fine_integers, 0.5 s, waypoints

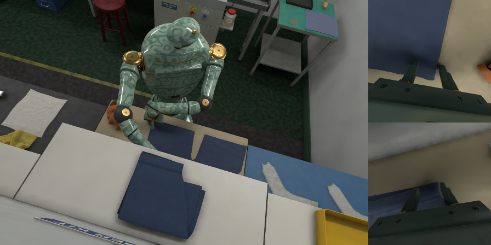R 748 -272 36, 62 -34 -70, -47 -88 0, 52. L 327 -177 14, 0 1 -100, -48 -87 -1, 51. Base. Camera 911 -246 1198, -42 20 -89, 24 97 10
74778,-27167,3582,26549,-6700,11057,5167,32696,-17673,1401,-30328,7836,-9,5104,0,0,0

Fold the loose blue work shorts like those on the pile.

74811,-27175,3577,26552,-6701,11054,5167,32954,-17186,1183,-30407,7853,27,2353,5,-10,3
